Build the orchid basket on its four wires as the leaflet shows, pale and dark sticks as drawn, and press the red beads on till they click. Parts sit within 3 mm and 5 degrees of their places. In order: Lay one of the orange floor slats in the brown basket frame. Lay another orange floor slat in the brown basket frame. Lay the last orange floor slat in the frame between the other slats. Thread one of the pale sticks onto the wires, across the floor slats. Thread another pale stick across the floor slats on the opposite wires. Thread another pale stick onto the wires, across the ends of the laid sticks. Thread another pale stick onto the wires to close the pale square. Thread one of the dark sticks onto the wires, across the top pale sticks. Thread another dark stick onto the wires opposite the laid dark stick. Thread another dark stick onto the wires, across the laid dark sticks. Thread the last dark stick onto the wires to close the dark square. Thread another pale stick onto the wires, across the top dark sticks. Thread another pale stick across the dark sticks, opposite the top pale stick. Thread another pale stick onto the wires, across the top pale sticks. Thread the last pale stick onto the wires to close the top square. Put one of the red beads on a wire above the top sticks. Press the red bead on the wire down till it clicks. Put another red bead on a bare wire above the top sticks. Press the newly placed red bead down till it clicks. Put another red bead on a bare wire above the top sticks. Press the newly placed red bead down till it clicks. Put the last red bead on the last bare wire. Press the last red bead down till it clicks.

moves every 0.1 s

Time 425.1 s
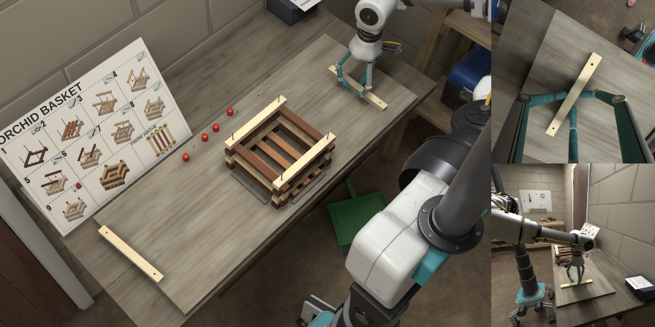C559 R572808498500600500428500431028t500480699i518511699m482511699e646704458

Rt500511498m501499500
Rt500511497i499498500m501498500
Rt500512497i498496500m502495500
Ri498493499m503493499
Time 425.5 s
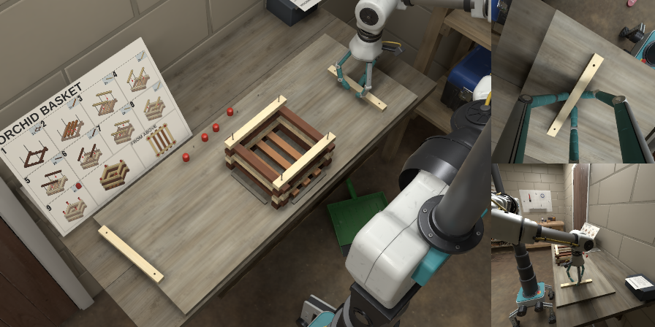C559 R572808498500600500428500431027t500484698i518513700m482513700e646704458

Ri497490499m503490499
Ri497488498m504488497
Ri497487497m504486496
hold
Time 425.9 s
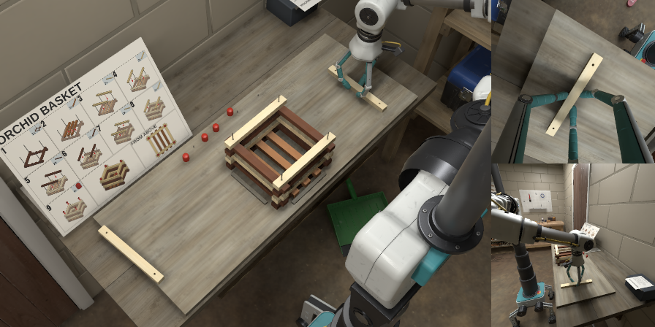C559 R572808498500600500428500431026t500482699i517510700m483509700e646704458

hold
R500492499
R500483498
R498467497
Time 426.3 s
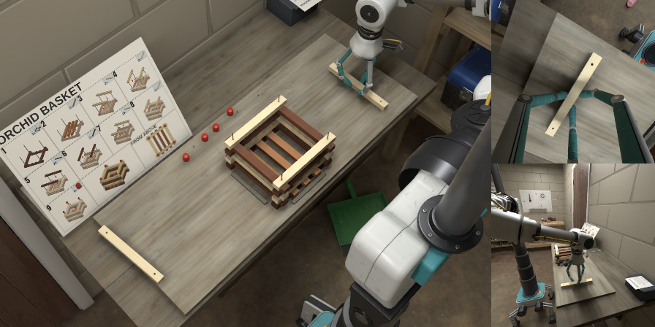C559 R572805498500600500428500431026t500481699i517509700m483509699e646703458

R495454494
R489443488500499500500
R483440479
R474443470
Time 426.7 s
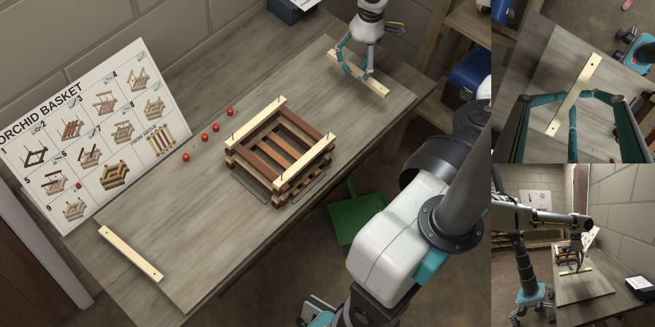C559 R568786493500600500428500430026t500481699i517509700m483509699e649700457

R466451462e490493508
R460462456
R456472452
R454481449500499500500
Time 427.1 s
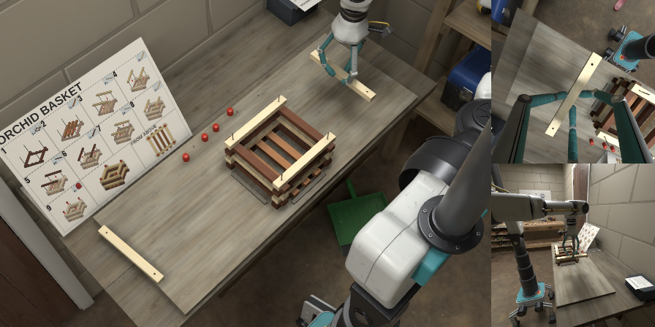C559 R554773478500600500428500430026t500481699i517509700m483509699e642698461

R453486447
R453489446499499500500
R453491447499499500500
R457493452e456502515
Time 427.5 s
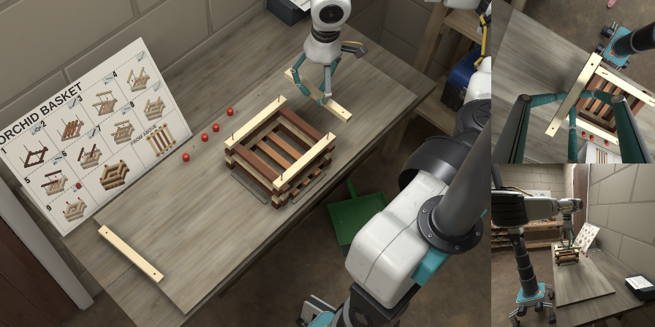C559 R537769459500600500429500429026t500481699i517509700m483509699e627700468

R464497459
R476501471
R486505483
R494505492
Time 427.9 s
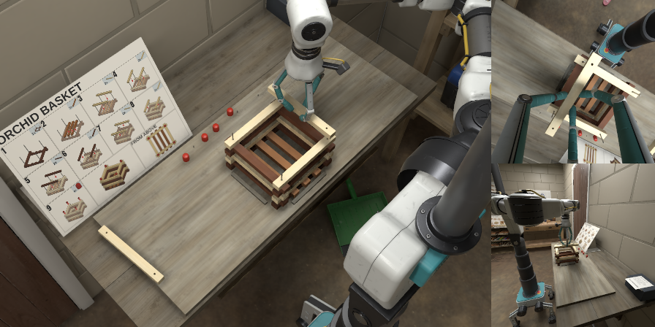C559 R528770450500600500429500429026t500481699i517509700m483509699e614701471

hold
hold
hold
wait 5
R501499499
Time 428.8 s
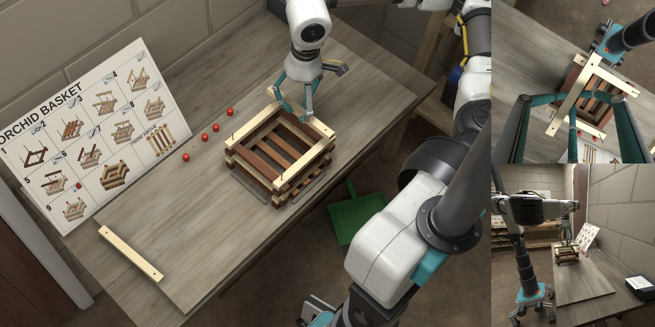C559 R528771450500600500429500429026t500481699i517509700m483509699e614701471

R502500500
R504501502500500499500
R504501503
R504501503
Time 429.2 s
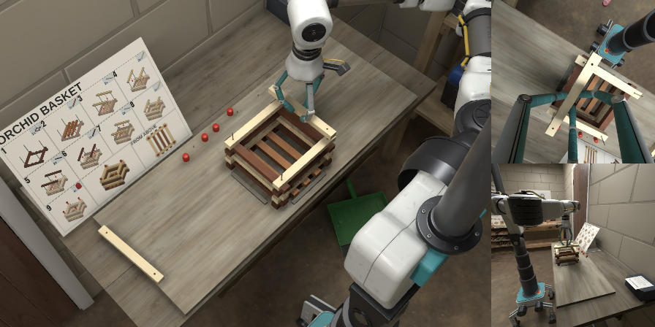C559 R529771451501600500429500429026t500481699i517509700m483509699e615701471

R504501503501500499500
R504502502
R503503501
R501505500
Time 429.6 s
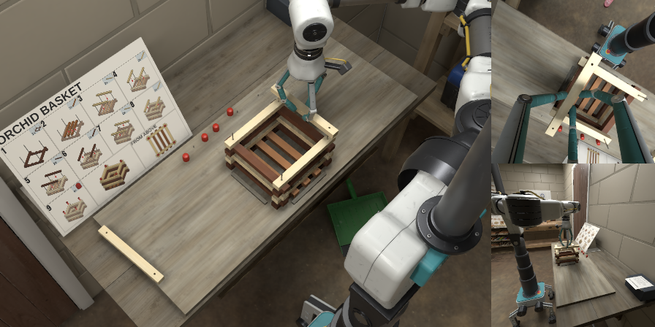C559 R531773452501600500429501429026t500481699i517509700m483509699e616702471

R500505499
R500506499
R499505498
R500505498
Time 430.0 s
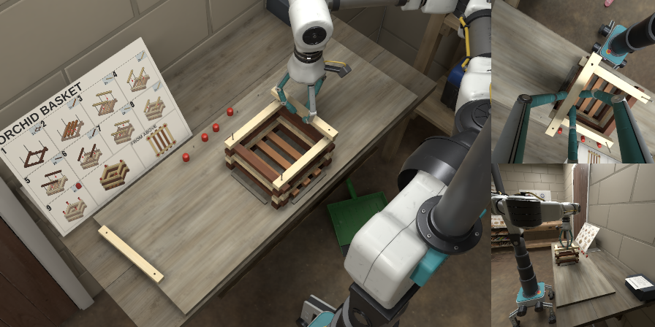C559 R531775452501600500429501429026t500481699i517509700m483509699e616703471

R500503498
hold
hold
hold
R500503499
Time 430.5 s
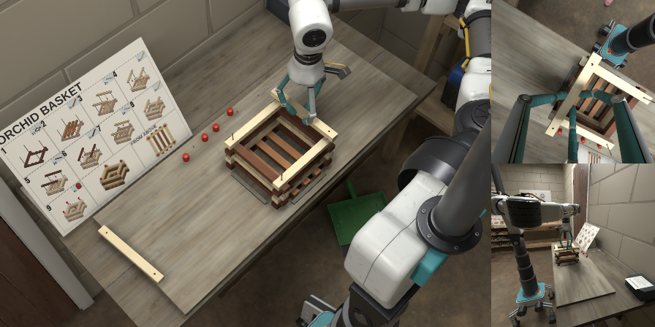C559 R531776452501600500429501429026t500481699i517509700m483509699e616703471

R500507499
R500510498
R500509498
R499506498
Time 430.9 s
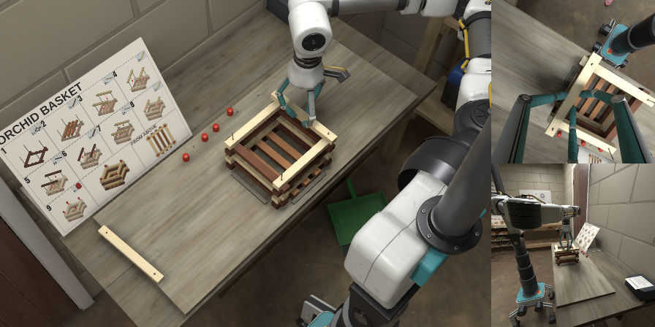C559 R531779452501600500429501429026t500481699i517509700m483509699e616704470

hold
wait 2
Rt500510497i500501500m500501500
Rt500503499
Rt500499500i500499500m500499500
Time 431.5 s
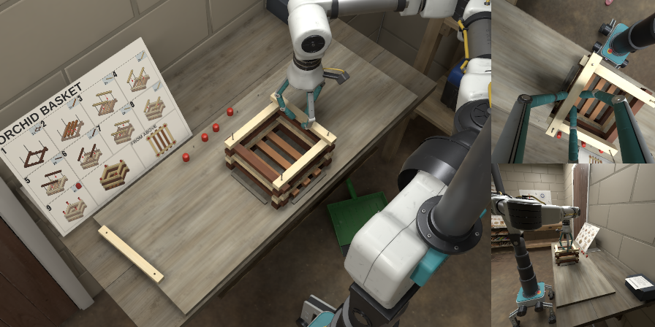C559 R531780452501600500429501429027t500481699i518511700m482511699e616705470

Rt500498500i501499500m499498500
Rt500498500i502499500m498499500
R499497498t500498500i503500500m497500500
R499490498500499500500t500495500i505502500m495503500
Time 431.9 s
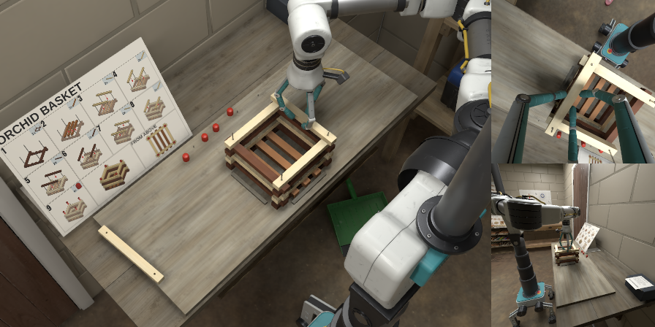C559 R530780452501600500429501429031t500478699i520510700m480510699e616705470

R498483496t500494500i504503500
R491474491500495500500t500496500
R482470485500490500500t500499500m499501500
R470473477500479500500
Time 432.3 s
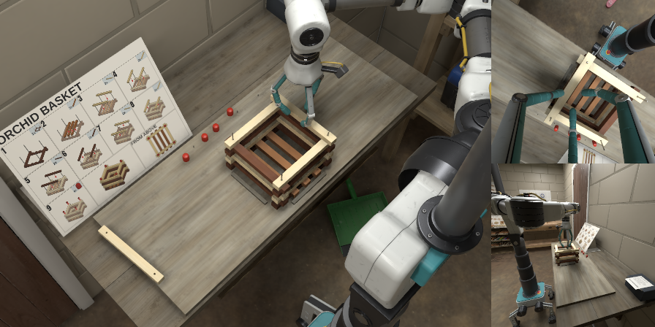C559 R528772450501600500434501425041t500472700i524513700m477513699e612703471

R462481471500470500500e456494506
R458490467500464500500e450495504
R457496466500461500500
R457501467500460500500
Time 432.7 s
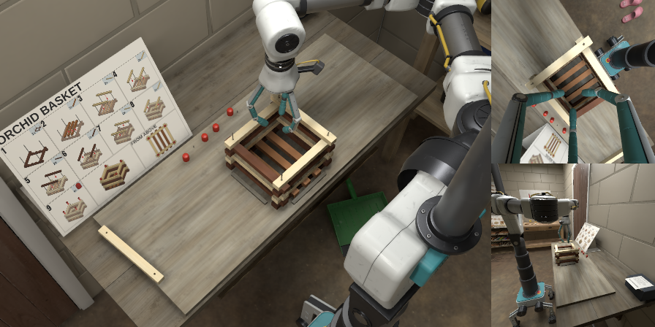C559 R513768439501600500469501405042t500472700i524513700m476513699e593701473

R458504467500460500500
R459506467500460501500
R459507467500460501500
R459508468500459501500
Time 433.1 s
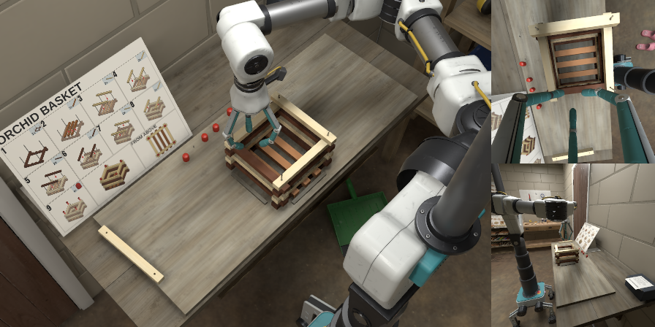C559 R498770428501600501520501402042t500472700i524513700m476513699e574702470

R458508468500459501500
R458509468500460501500
R459509467500460501500
R459510468500460500500
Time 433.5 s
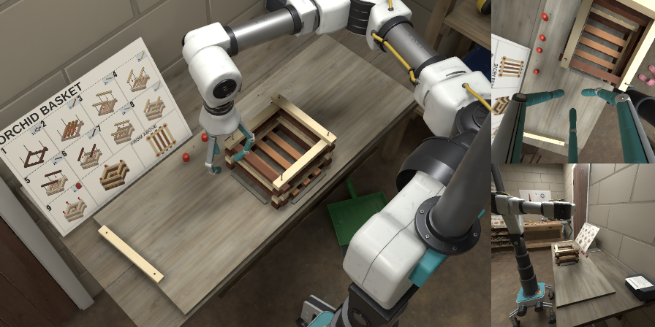C559 R483774416500600501565500424042t500472700i524513700m476513699e556704464

R459509468500460500500
R459509468500460501500
R459509468500459501500
R459510468500459501500
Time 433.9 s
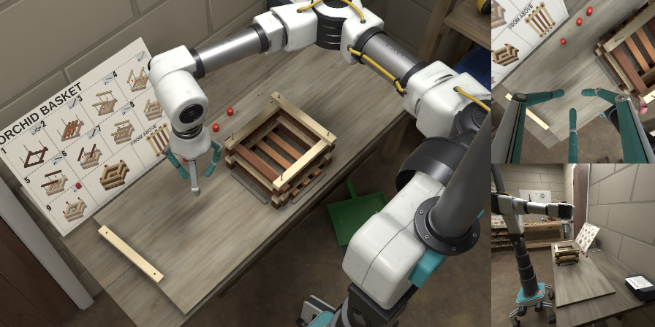C559 R468777405500600501594500465042t500472700i524513700m476513699e541705455

R459510468500459501500
R459511468499460501500
R459512468500460501500
R460514468500460500500
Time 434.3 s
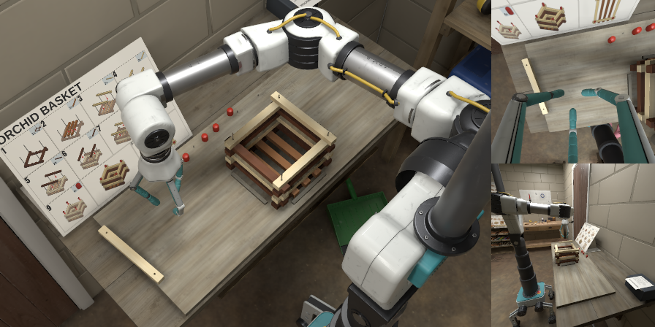C559 R453782394500600500599500515042t500472700i524513700m476513699e527707443

R460516469500459500500
R460519469500459501500
R462523470500461501500
R466529473500468501500
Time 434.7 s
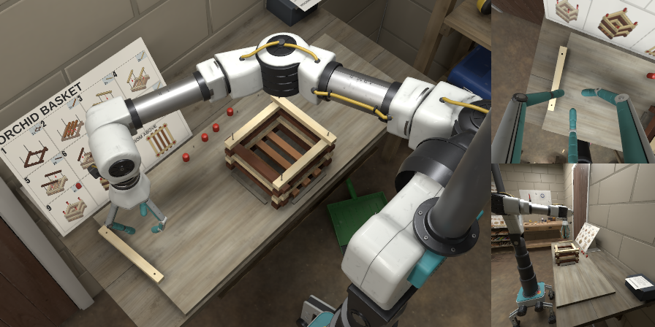C559 R439789383501600500579499561042t500472700i524513700m476513699e515709428

R471534477500476501500
R482532485500486501500
R491525493
R498514498
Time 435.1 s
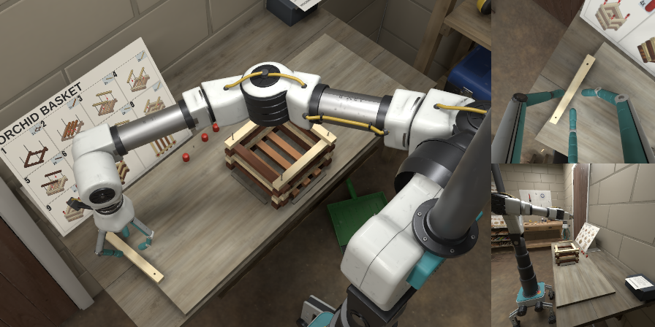C559 R431800377501600500564499577042t500472700i524513700m476513699e510714416

hold
hold
hold
hold
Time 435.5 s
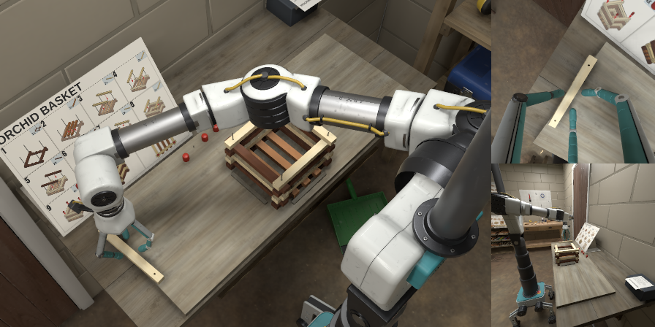C559 R431802377500600500564500577042t500472700i524513700m476513699e510715416

hold
hold
R501499500
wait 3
R502506498
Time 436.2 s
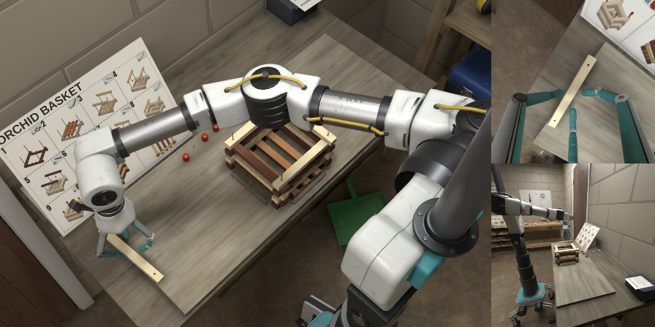C559 R431802377500600500564500577042t500472700i524513700m476513699e510715416

R503512498
R502517498
R501516499
R501511499
